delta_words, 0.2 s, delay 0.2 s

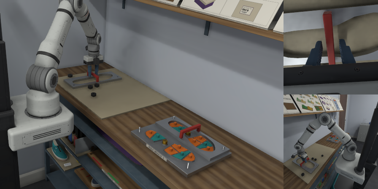R -239 712 1834, 0 100 0, 79 0 61, 34. Base. Camera 763, 4 41 91, 100 -9 0

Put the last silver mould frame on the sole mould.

R up 1 close 33 B500500500
